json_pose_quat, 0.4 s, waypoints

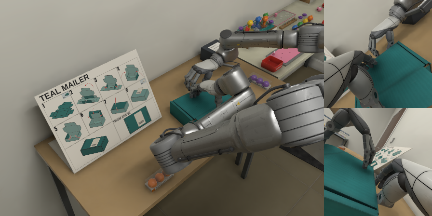R 671 -10 54, -6 53 -85, 9 85 52, 20, tips 16 32 134, 24 69 136, 7 69 135, -11 70 132. L 542 26 82, 5 2 -100, -100 -4 -5, 104, tips 8 18 129, 25 -120 131, 7 -119 132, -12 -120 128. Base. Camera -121 698 916, 61 -41 -68, -56 -83 0
{"right": {"position": [0.671, -0.010, 0.054], "rotation": [0.042, -0.035, -0.961, -0.272], "gripper": 0.020, "thumb": [0.016, 0.032, 0.134], "index": [0.024, 0.069, 0.136], "middle": [0.007, 0.069, 0.135], "ring": [-0.011, 0.070, 0.132]}, "left": {"position": [0.542, 0.026, 0.082], "rotation": [0.024, -0.720, 0.693, -0.014], "gripper": 0.104, "thumb": [0.008, 0.018, 0.129], "index": [0.025, -0.120, 0.131], "middle": [0.007, -0.119, 0.132], "ring": [-0.012, -0.120, 0.128]}, "base": [0.000, 0.000, 0.000]}

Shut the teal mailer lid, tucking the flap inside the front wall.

{"right": {"position": [0.670, -0.010, 0.054], "thumb": [0.015, 0.032, 0.134], "index": [0.025, 0.069, 0.135]}, "left": {"position": [0.533, 0.026, 0.060], "rotation": [0.096, -0.715, 0.688, -0.086], "thumb": [0.008, 0.017, 0.129]}}
